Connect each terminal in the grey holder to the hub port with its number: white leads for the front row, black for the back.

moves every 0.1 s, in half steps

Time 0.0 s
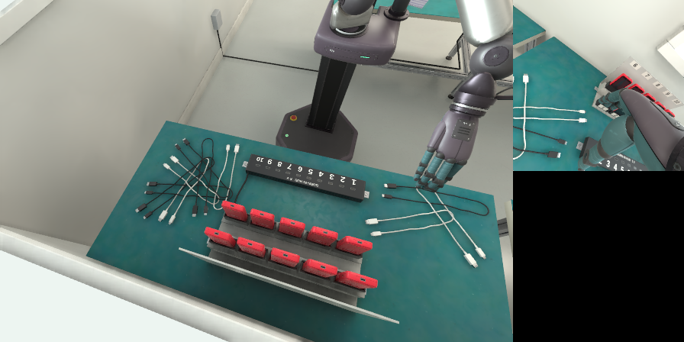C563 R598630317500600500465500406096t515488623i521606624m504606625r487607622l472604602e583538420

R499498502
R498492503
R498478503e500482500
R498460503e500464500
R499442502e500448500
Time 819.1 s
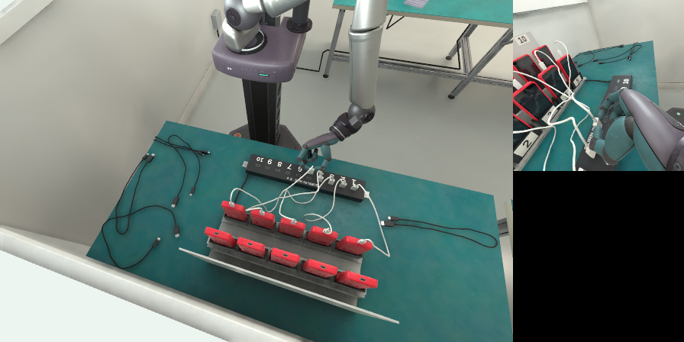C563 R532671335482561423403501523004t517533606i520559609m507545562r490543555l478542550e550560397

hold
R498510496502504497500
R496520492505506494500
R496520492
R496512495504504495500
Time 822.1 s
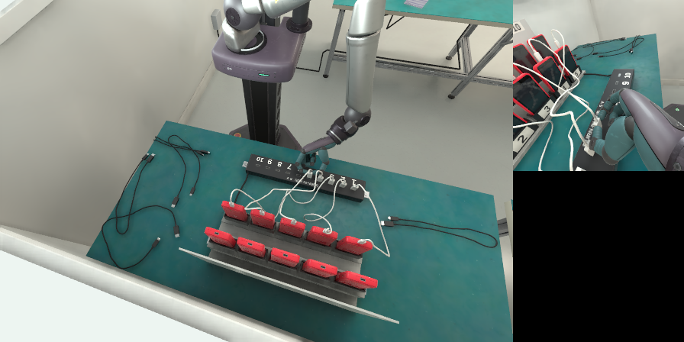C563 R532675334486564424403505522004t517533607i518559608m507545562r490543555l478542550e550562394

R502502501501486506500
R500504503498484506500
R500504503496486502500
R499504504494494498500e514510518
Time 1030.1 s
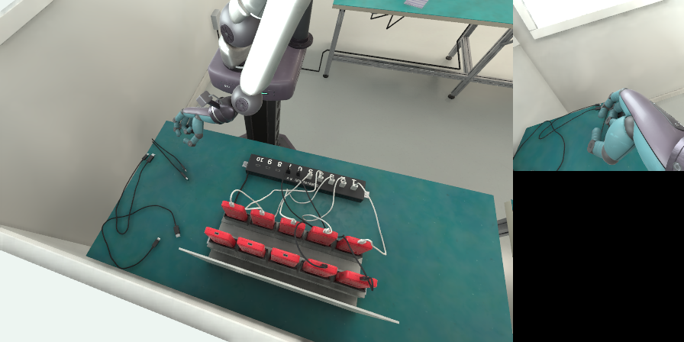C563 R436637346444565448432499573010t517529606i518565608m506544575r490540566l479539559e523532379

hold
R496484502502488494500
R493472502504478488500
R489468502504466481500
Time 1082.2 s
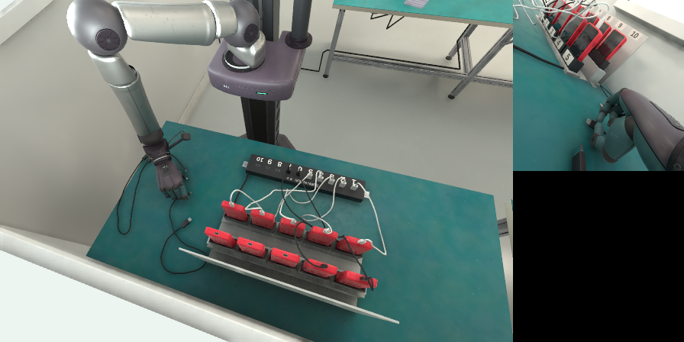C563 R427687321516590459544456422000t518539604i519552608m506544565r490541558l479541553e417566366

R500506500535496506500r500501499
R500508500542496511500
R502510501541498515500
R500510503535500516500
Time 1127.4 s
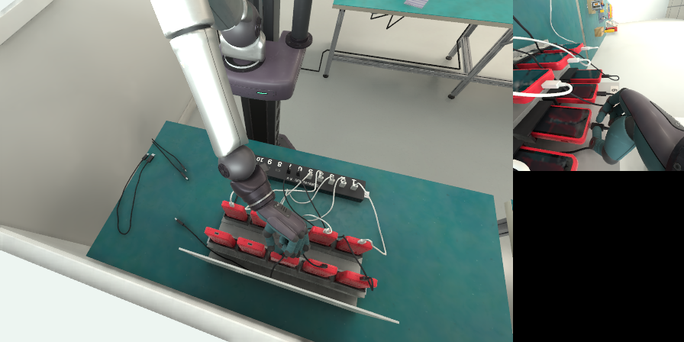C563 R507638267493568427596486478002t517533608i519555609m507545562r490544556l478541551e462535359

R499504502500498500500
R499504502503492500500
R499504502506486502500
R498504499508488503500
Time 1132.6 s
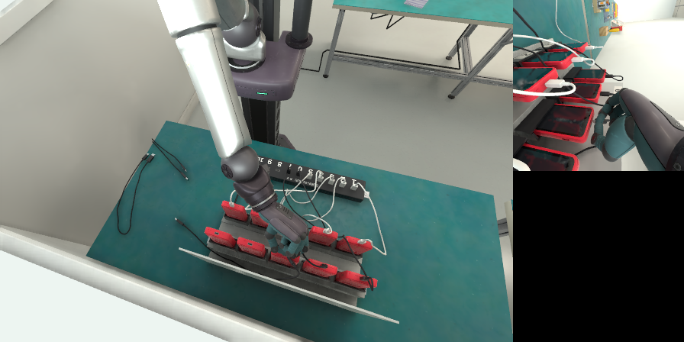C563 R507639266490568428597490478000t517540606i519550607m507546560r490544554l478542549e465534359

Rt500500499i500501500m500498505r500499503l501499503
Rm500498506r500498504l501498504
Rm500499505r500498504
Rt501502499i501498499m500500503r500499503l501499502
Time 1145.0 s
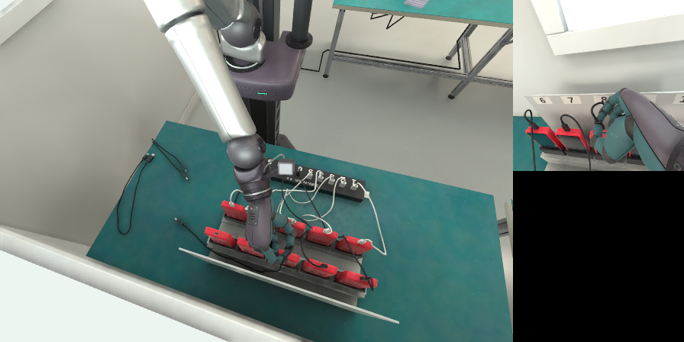C563 R509632269565567465457495410000t518536606i519553608m507545563r490542556l478542551e456534362

R489514492483470465500
R489514492487478473500
hold
R495504496
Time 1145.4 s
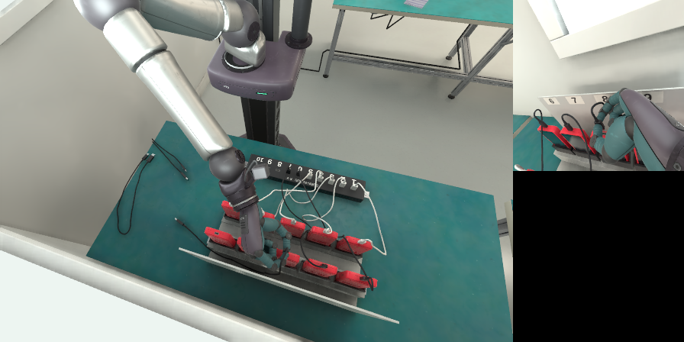C563 R508634268577556469467494406000t518536606i519553608m507545563r490542556l478542551e432552361

hold
hold
hold
R500500500
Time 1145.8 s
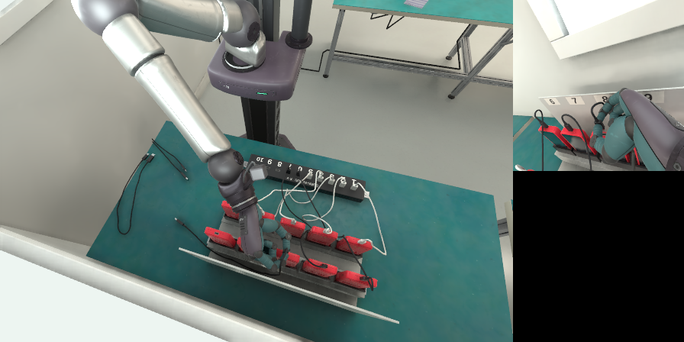C563 R508634267578555469467494406000t518536606i519553608m507545563r490542556l478542551e430554361

R500506500506506502500
R503514500510510503500
R504518498512512504500
R504518498
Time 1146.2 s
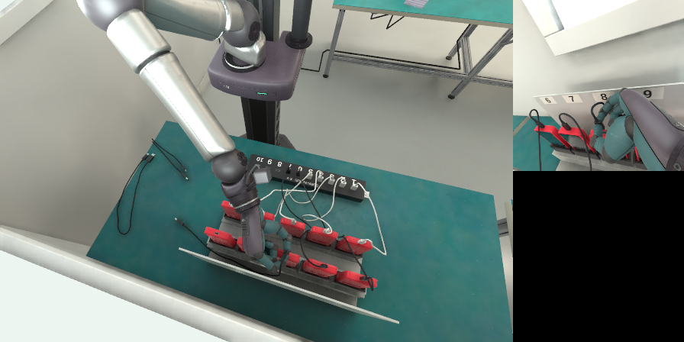C563 R509636267576557469463498407000t518536606i519553608m507545563r490542556l478542551e434551359

R501512498506506502500
hold
hold
hold
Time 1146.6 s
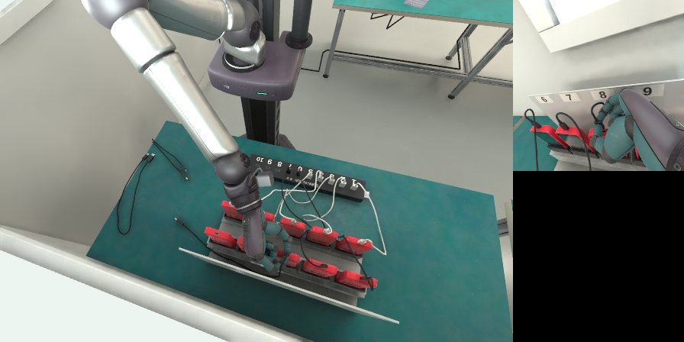C563 R509637266575558468461500408000t518536606i519553608m507545563r490542556l478542551e437550358

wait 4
R500498503
hold
hold
R500500503503500500500
R500500503507500500500
R500502503
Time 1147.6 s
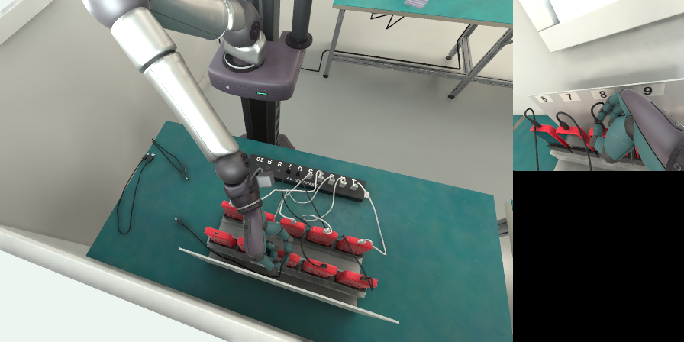C563 R509638266575559469461501408000t518536606i519553608m507545563r490542556l478542551e438549358

R500502503
R499504504
R498504503
R498506503
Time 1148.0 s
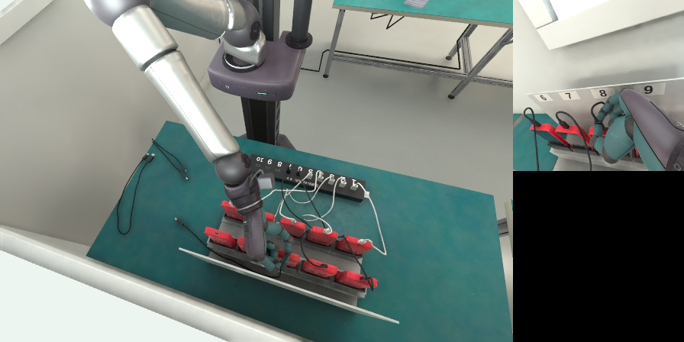C563 R509638267575560470461502408000t518536606i519553608m507545563r490542556l478542551e439549358

hold
R499506502
R499506502
hold
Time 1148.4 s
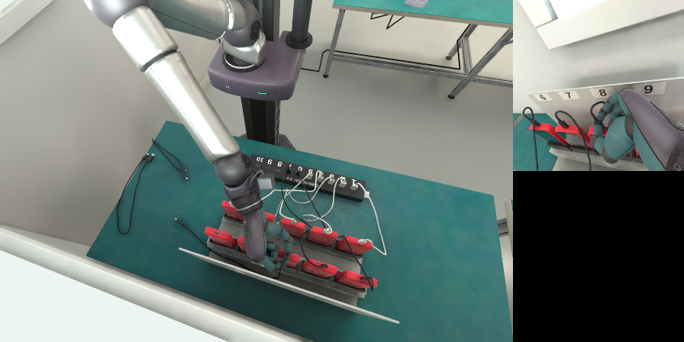C563 R509638267575560470462502408000t518536606i519553608m507545563r490542556l478542551e439549358

hold
hold
R499502504
R499500504
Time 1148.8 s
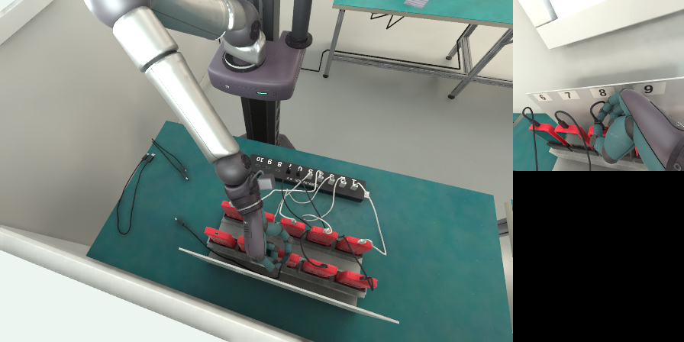C563 R509638266575560470461502408000t518536606i519553608m507545563r490542556l478542551e439549357

R498498503
R498496503
hold
hold
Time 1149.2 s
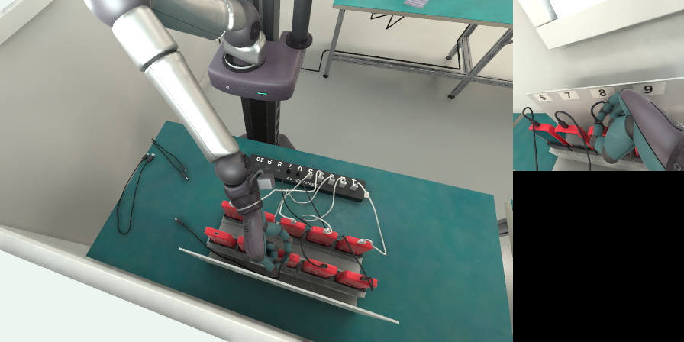C563 R509638267575560471462503408000t518536606i519553608m507545563r490542556l478542551e439549358

R498500503
hold
R498502503
R498504503
R498506503
hold
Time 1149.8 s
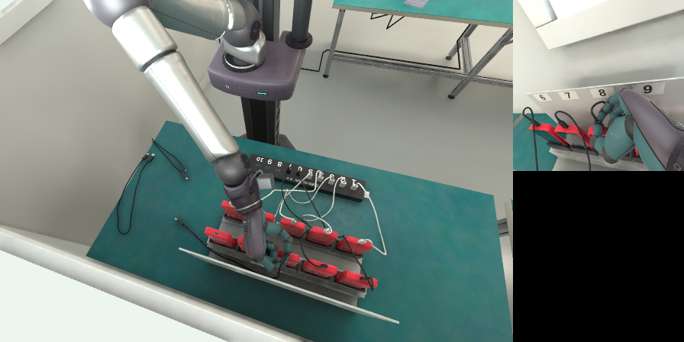C563 R509638267575560470462502408000t518536606i519553608m507545563r490542556l478542551e438549358

hold
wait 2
R499506504494502501500
R501504506490500503500
R501506506491492498500
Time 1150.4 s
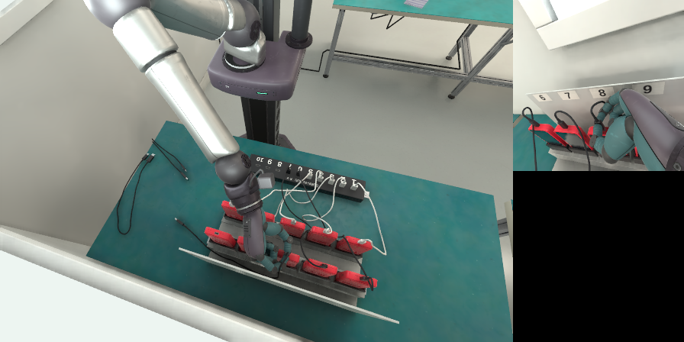C563 R509638267574560469461500408000t518536606i519553608m507545563r490542556l478542551e438549357

R499506504495484494500
R496506502501486488500
R496506502507494488500
R496506502512508491500
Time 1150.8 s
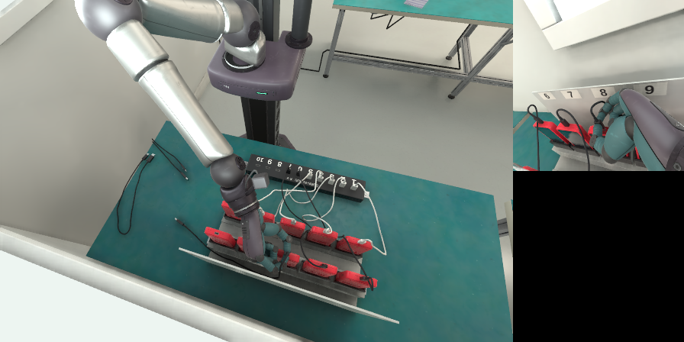C563 R509639267578557473467500406000t518536606i519553608m507545563r490542556l478542551e431556358

R500506503514520495500
R500508503513524502500
R500506503512524507500
R500504503507512510500
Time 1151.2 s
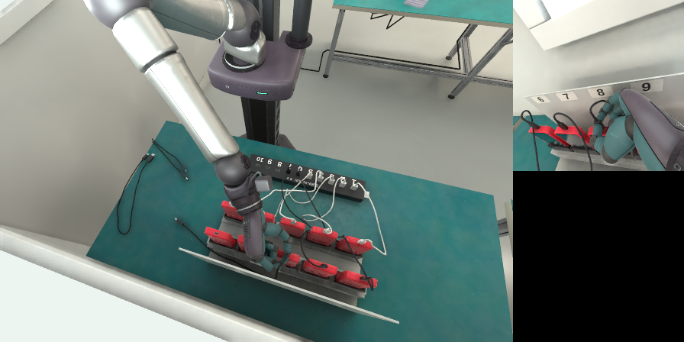C563 R509639266575558469458506410000t518536606i519553608m507545563r490542556l478542551e440548357

R502504504504498511500
R501504506499484512500
R501504506494476511500
R499506504490478507500
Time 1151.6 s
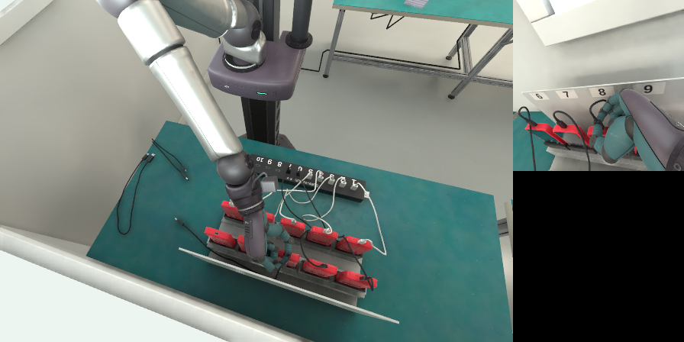C563 R509639266572563472461504408000t518536606i519553608m507545563r490542556l478542551e443546358

R499506504488484503500
R498506506488498496500
R500506507489510492500
R498506506497514490500
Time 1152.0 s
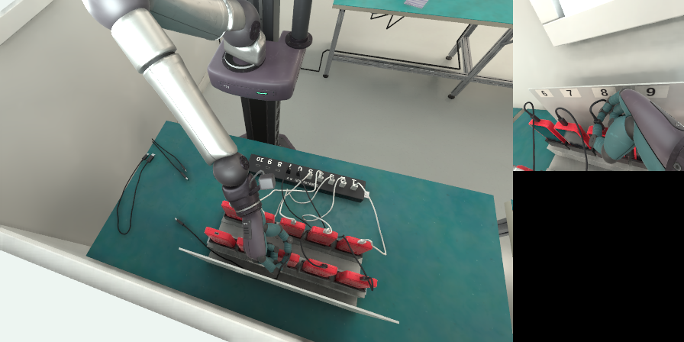C563 R509639267574562472465498406000t519536606i519553608m507545563r490542556l478542551e438550357

R499506504506510492500
hold
hold
hold
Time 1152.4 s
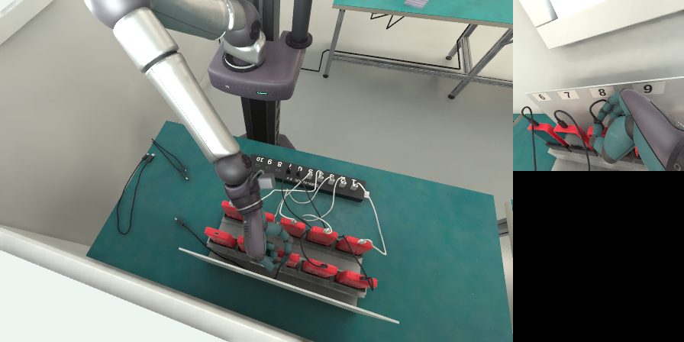C563 R509639267574560470461501408000t519536606i519553608m507545563r490542556l478542551e439549357

hold
R499506504501500498500
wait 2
R499506504498498496500
R498506506496496492500
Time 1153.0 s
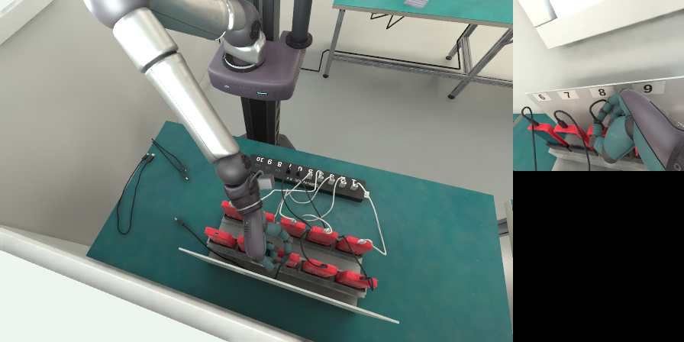C563 R509639267575559470462502408000t519536606i519553608m507545563r490542556l478542551e438550357

R498506506493494490500
R498506506491494488500
R496508505491496486500
R496508505493496485500
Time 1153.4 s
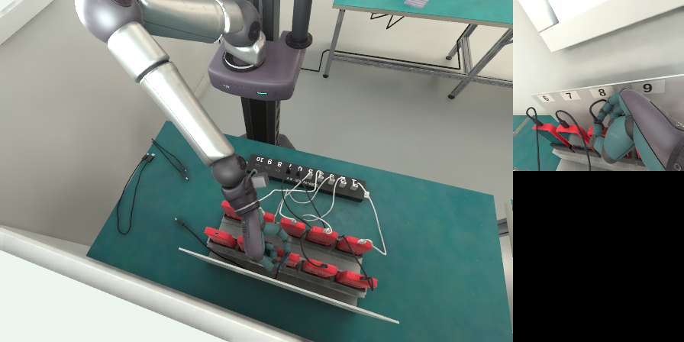C563 R509639267578554470464499407000t518536606i519553608m507545563r490542556l479542551e432556358

R498508503498492489500
R498508503503486492500
R499508502504488498500
R498508503506496502500
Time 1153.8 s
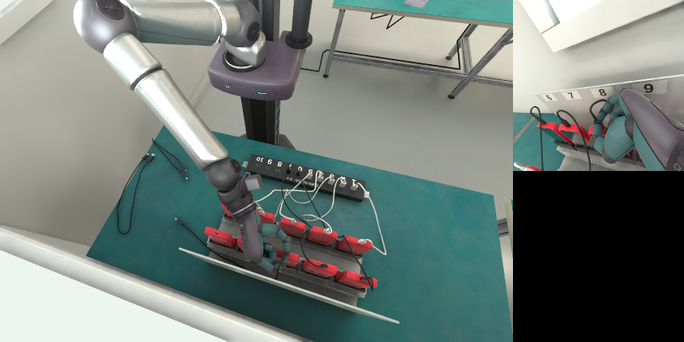C563 R509639267581552474469501405000t518536606i519553608m507545563r490542556l479542551e426562359

R501508506505508504500
R501508506504516505500
R501508506499520504500
R501508506496520505500
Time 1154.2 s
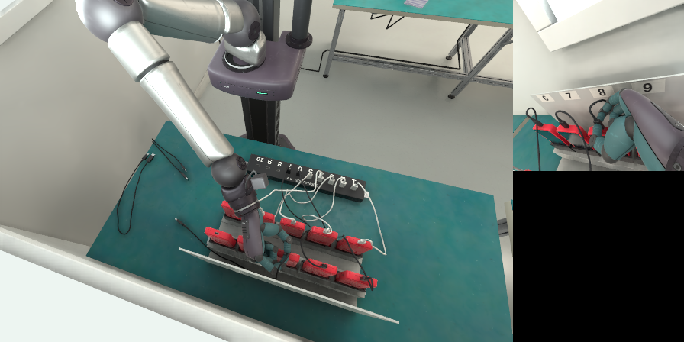C563 R509639267578555469463501407000t519536606i519553608m507545563r490542556l478542551e432555358

R500508507493510502500
R500508507492500501500
R498508506491488498500
R498508506494480495500
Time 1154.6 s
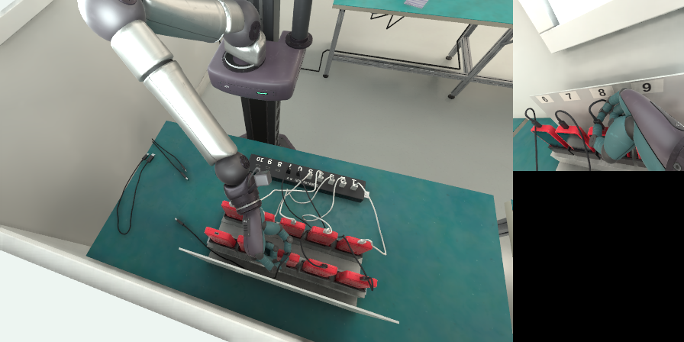C563 R509639267577555467463496407000t519536606i519553608m507545563r490542556l478542551e434554357

R496508505496480492500
R496508505497486490500
R496510505503498490500
R496510505504510491500
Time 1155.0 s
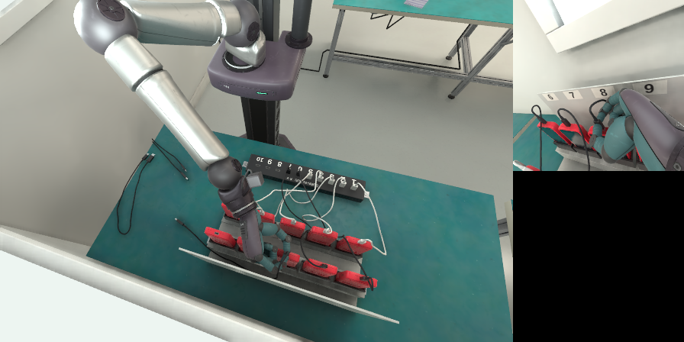C563 R509639267581552472469497405000t518536606i519553608m507545563r490542556l479542551e426562359

R498510503506512495500
R499508504504510501500
R498508503503504502500
hold
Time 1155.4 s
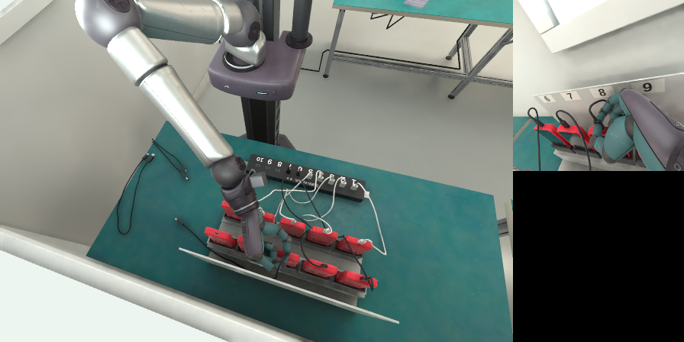C563 R509639267579553469465498406000t518536606i519553608m507545563r490542556l479542551e430558358

hold
hold
R498508506497502498500
R498508506492502497500
R498508509487502498500
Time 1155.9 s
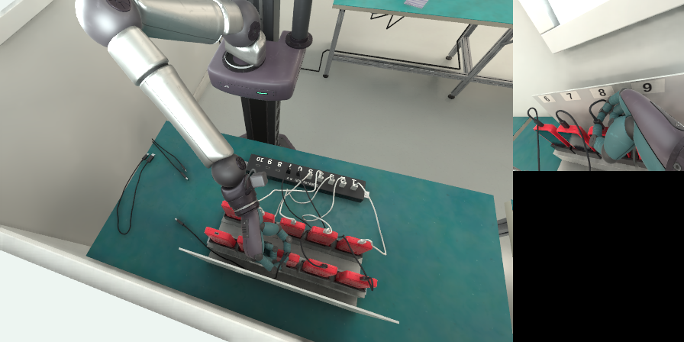C563 R509639267579553468464497407000t518536606i519553608m507545563r490542556l479542551e430558358

R498508509482500497500
R498510509485490494500
R496510505490484490500
R495510504498486489500
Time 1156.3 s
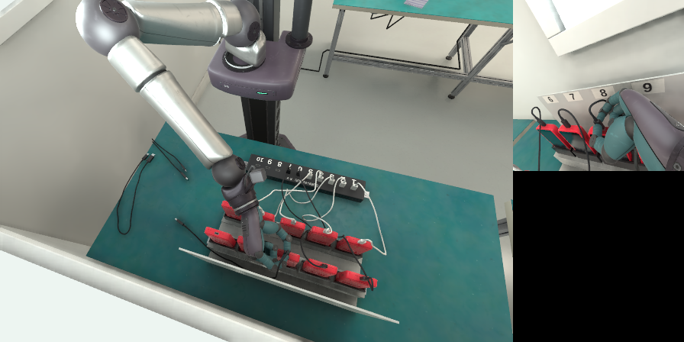C563 R509639267580550467467490406000t518536606i519553608m507545563r490542556l479542551e426563358

R495510504505494486500
R498510503511508488500
R498510503514520491500
R499512504515524496500
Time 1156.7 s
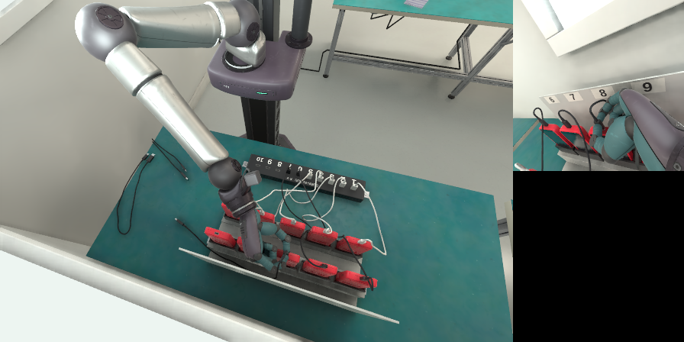C563 R509639267582548469467495406000t518536606i519553608m507545563r490542556l479542551e425564358

R499510504512524501500
R499510504508512506500
R501510506503500510500
R500510507498486509500
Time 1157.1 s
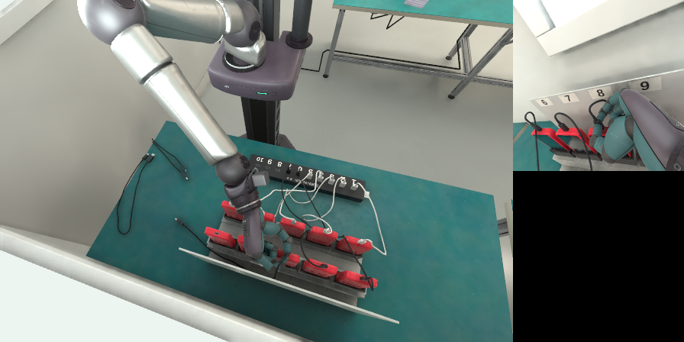C563 R509639266577553465460498408000t518536606i519553608m507545563r490542556l479542551e433555357

R500510507494478508500
R498510506489478504500
R498508506487484501500
R497508508488498496500
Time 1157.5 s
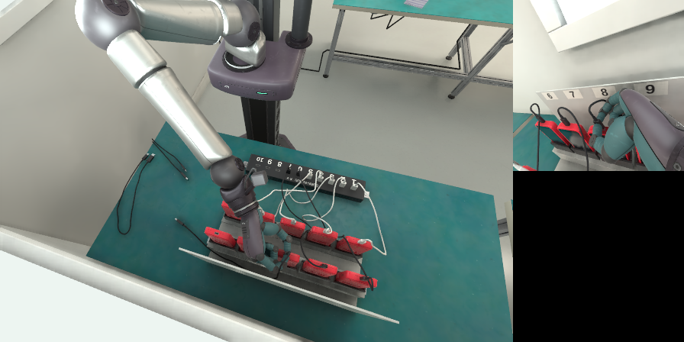C563 R509639267579554471470492405000t519536606i519553608m507545563r490542556l478542551e428560358

R497510508490510490500
R495510506497514490500
R496510505507510490500
hold
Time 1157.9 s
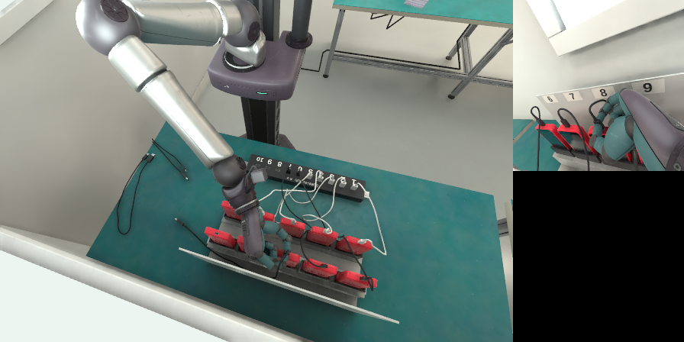C563 R509639267579551466465490407000t518536606i519553608m507545563r490542556l479542551e428561357

hold
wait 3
R496510505
hold
hold
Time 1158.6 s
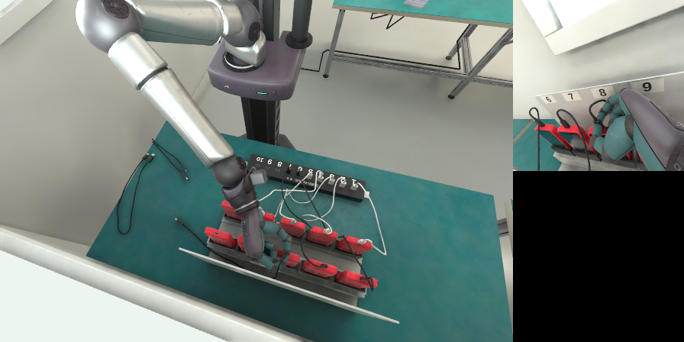C563 R509639267579551467465493407000t518536606i519553608m507545563r490542556l479542551e429560357

R494510505502502491500
R494510505499500487500
R494510505502494487500
R495510504506486492500
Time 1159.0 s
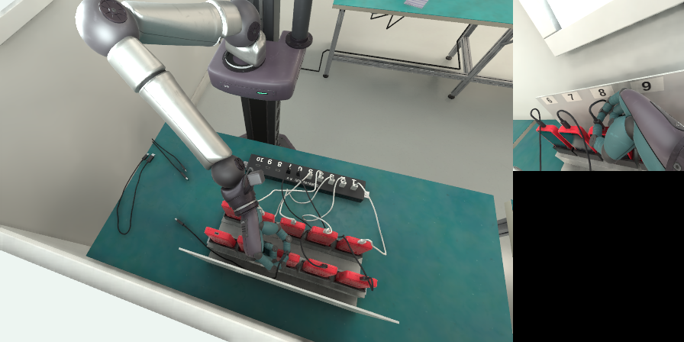C563 R509639267581549468466495406000t518536606i519553608m507545563r490542556l479542551e426562358

R495510504508488496500
R495510504509496502500
R496510505506510505500
R498510506504520505500
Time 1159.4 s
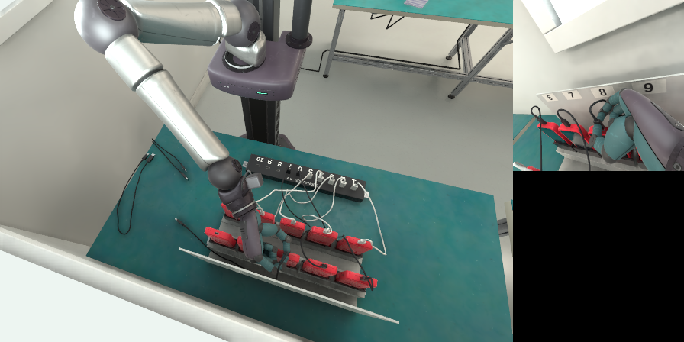C563 R509639267580552471467498405000t519536606i519553608m507545563r490542556l479542551e426562358

R500510507498526506500
R497510508494524505500e566454481
R497510508492512504500e533484485
R496510509490500500500
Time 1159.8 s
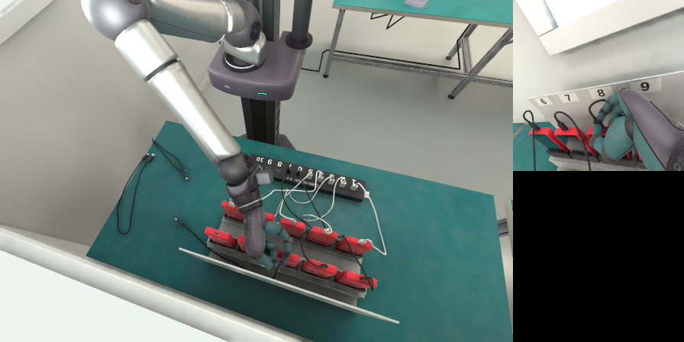C563 R509639266575554462459494409000t519536606i519553608m507545563r490542556l479542551e436553356

R496510509491486496500
R496510509492476494500
R492512507494478491500
R492512504498484489500
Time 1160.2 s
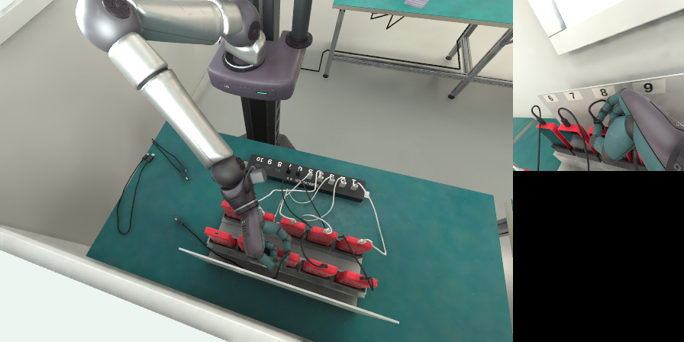C563 R509639267580551468468490406000t519536606i519553608m507545563r490542556l479542551e429560357

R492512504502500487500
R494512505507510488500
R494512505508514493500
R496512505507512500500
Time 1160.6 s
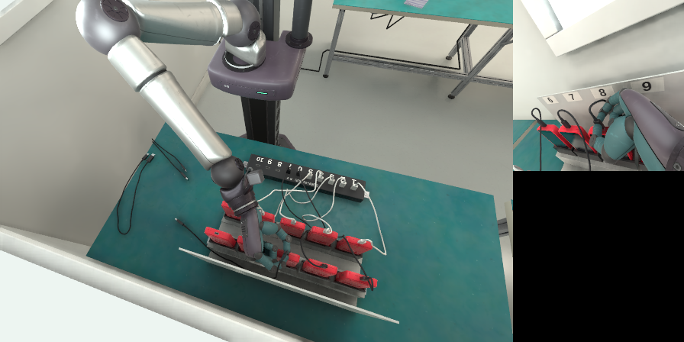C563 R509639267580549467465494406000t518536606i519553608m507545563r490542556l479542551e428561357

hold
hold
hold
hold
hold
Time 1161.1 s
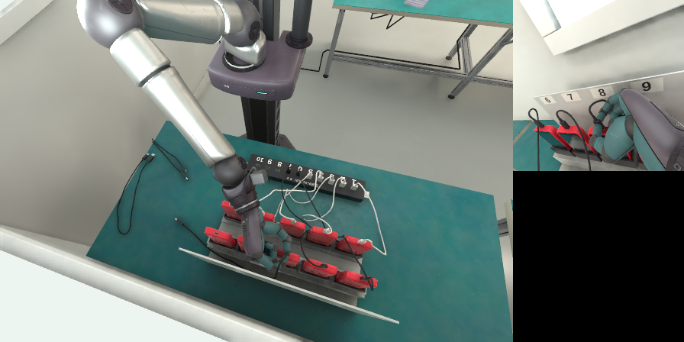C563 R509639267579551466463494407000t519536606i519553608m507545563r490542556l479542551e431558357

R495508506
R495506506
R496504505
R498502506
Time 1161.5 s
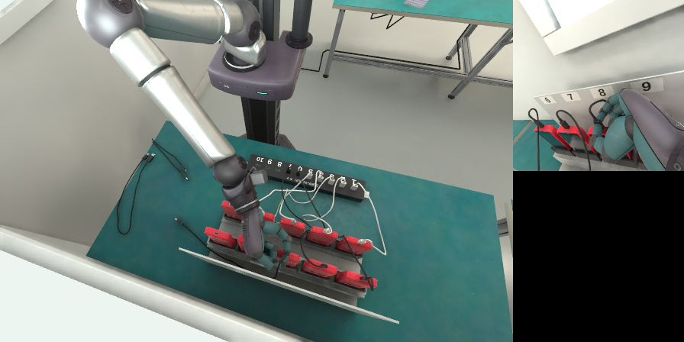C563 R509639267579551466463494407000t518536606i519553608m507545563r490542556l479542551e431557357

hold
R498502506500500497500
hold
hold
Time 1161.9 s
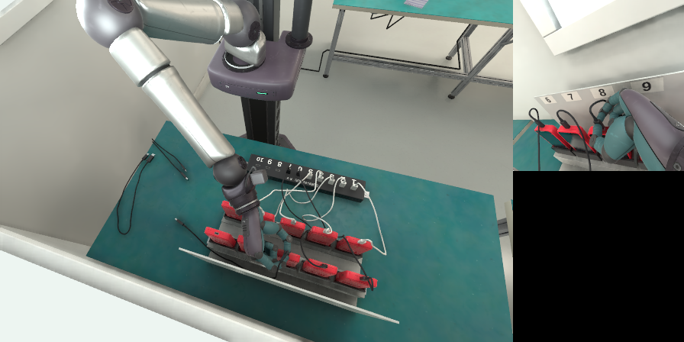C563 R509639267579551466464494407000t518536606i519553608m507545563r490542556l479542551e431557357

hold
R498502503
R499502502500500500500
R499502502500500503500
R500504503501498506500
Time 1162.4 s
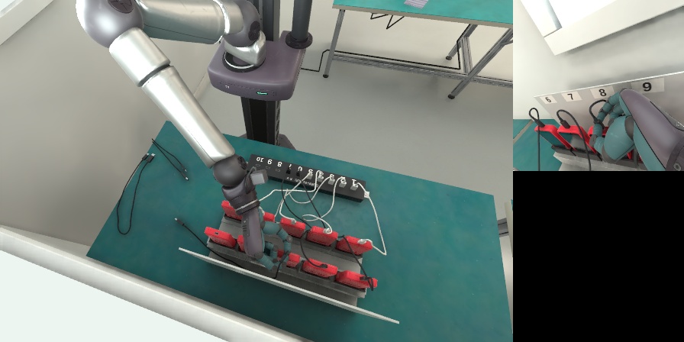C563 R509639267579552466464494407000t518536606i519553608m507545563r490542556l479542551e431557357

R500504503499494504500
R499504504496488502500
R498504503494490498500
R498504503494496495500
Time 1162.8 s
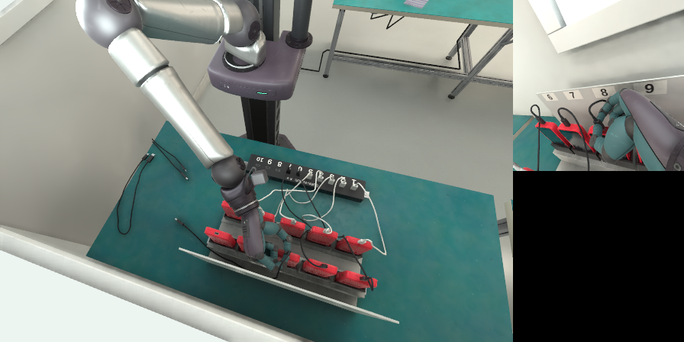C563 R509639267579553469468492405000t518536606i519553608m507545563r490542556l478542551e430559357

R498504503496506492500
R496506505500516490500
R496506505503520490500
R496506505504518491500
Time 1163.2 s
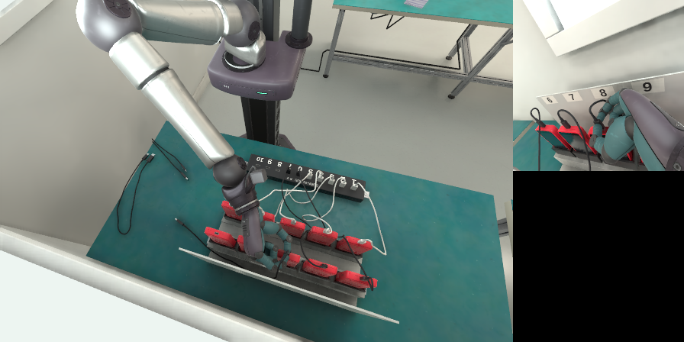C563 R509639267579550465463492407000t518536606i519553608m507545563r490542556l479542551e430559357

R498508503508508493500
R498508503508498496500
R499508504508488499500
R499508504506482502500
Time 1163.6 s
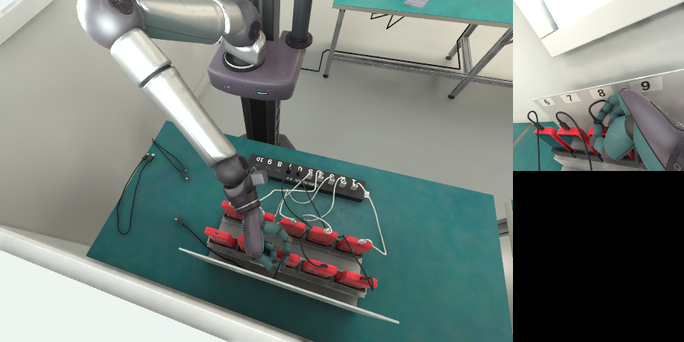C563 R509639266579550465462496407000t518536606i519553608m507545563r490542556l479542551e431558357

R499508504505482504500
R498508503501488506500
R500508503499500504500
R499508504496510505500
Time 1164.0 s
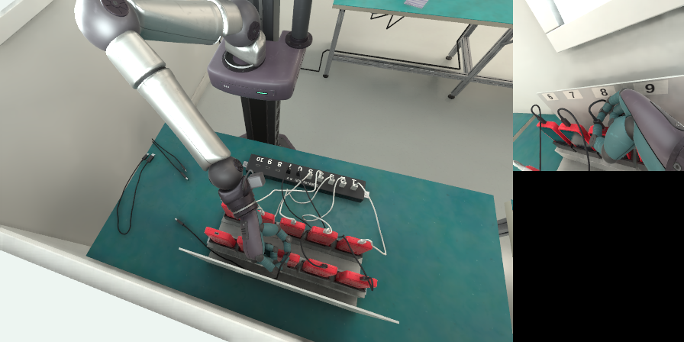C563 R509639267580553472469496405000t518536606i519553608m507545563r490542556l479542551e429559358

R498508506496512499500
R496508505496508495500
R496508505498504493500
hold
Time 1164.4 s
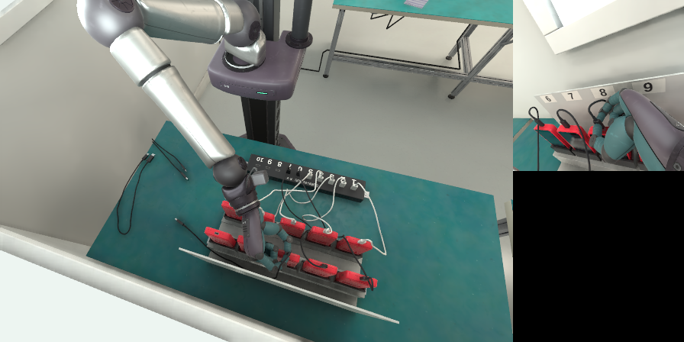C563 R509639267579552467465494407000t518536606i519553608m507545563r490542556l479542551e431557357

hold
hold
R498508503512500494500t501517490i503484489r500501500
R496508502522498494500t502519489i504483488
